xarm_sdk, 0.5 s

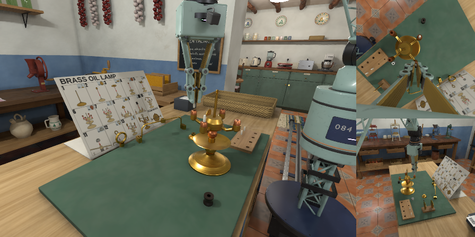R 705 -505 234, 0 0 -100, 70 -71 0, 6. Camera 1180 -260 355, -79 -50 -35, -55 84 3
arm.set_servo_cartesian([705.3, -504.8, 233.8, -179.9, 0.0, 44.7])
arm.set_gripper_position(28)

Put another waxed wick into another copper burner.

arm.set_servo_cartesian([704.8, -504.1, 224.7, -179.8, -0.1, 44.7])
arm.set_gripper_position(0)
